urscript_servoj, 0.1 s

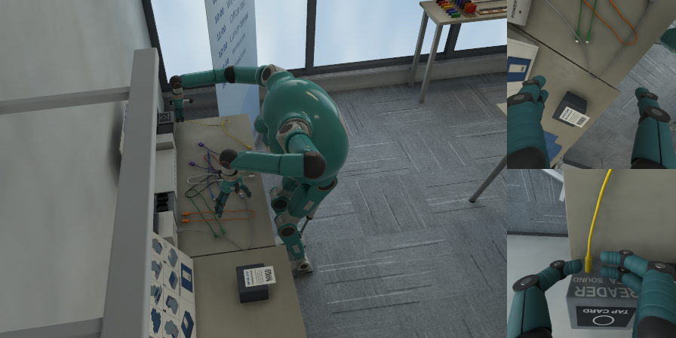R joints 58 62 -26 72 66 -90 -84, 569 -441 798, 9 0 -100, -11 99 0, 23, tips 0 -21 130, 12 19 131, -12 19 130. L joints 83 122 -60 126 -68 82 -122, 332 422 995, 1 1 -100, -86 -51 -1, 126, tips 0 75 145, 12 -74 147, -12 -74 147. Torso joints 430. Base. Camera 343 1630 2312, -6 -72 -69, -99 13 -5
servoj([1.0113, 1.0839, -0.4564, 1.2641, 1.1555, -1.5668, -1.4599]) # right
rq_move(209) # right
set_thumb([0.000, -0.021, 0.130]) # right
set_index([0.012, 0.019, 0.131]) # right
set_middle([-0.012, 0.019, 0.130]) # right
servoj([1.4530, 2.1266, -1.0472, 2.1987, -1.1922, 1.4332, -2.1215]) # left
rq_move(0) # left
set_thumb([0.000, 0.075, 0.145]) # left
set_index([0.012, -0.074, 0.147]) # left
set_middle([-0.012, -0.074, 0.147]) # left
set_torso([0.430])
set_base([0.000, 0.000, 0.0000])

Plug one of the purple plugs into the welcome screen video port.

servoj([0.9775, 1.1219, -0.4225, 1.4323, 1.1724, -1.6430, -1.2592]) # right
rq_move(192) # right
set_thumb([0.000, -0.025, 0.130]) # right
set_index([0.012, 0.024, 0.131]) # right
set_middle([-0.012, 0.024, 0.130]) # right
